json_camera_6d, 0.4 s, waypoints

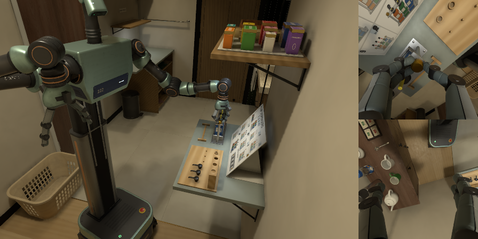R -343 30 707, -3 86 51, 50 -43 75, 126, tips 0 -75 146, 12 74 147, -12 74 147. L 250 9 1418, -2 86 51, -92 18 -34, 14, tips 0 16 144, 12 -15 146, -12 -15 146. Base. Camera 882, 3 -86 -51
{"right": {"position": [-0.343, 0.030, 0.707], "rotation": [-0.865, -0.275, 0.420, 0.501, -0.427, 0.753], "gripper": 0.126, "thumb": [0.000, -0.075, 0.146], "index": [0.012, 0.074, 0.147], "middle": [-0.012, 0.074, 0.147]}, "left": {"position": [0.250, 0.009, 1.418], "rotation": [0.388, 0.475, -0.790, -0.922, 0.179, -0.345], "gripper": 0.014, "thumb": [0.000, 0.016, 0.144], "index": [0.012, -0.015, 0.146], "middle": [-0.012, -0.015, 0.146]}, "base": [0.000, 0.000, 0.000]}

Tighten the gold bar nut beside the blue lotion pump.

{"right": {"position": [-0.342, 0.030, 0.707], "rotation": [-0.865, -0.275, 0.420, 0.501, -0.427, 0.753], "gripper": 0.126, "thumb": [0.000, -0.075, 0.146], "index": [0.012, 0.074, 0.147], "middle": [-0.012, 0.074, 0.147]}, "left": {"position": [0.250, 0.009, 1.421], "rotation": [-0.478, 0.435, -0.763, -0.878, -0.265, 0.399], "gripper": 0.000, "thumb": [0.000, 0.003, 0.139], "index": [0.012, -0.005, 0.142], "middle": [-0.012, -0.005, 0.142]}, "base": [0.000, 0.000, 0.000]}
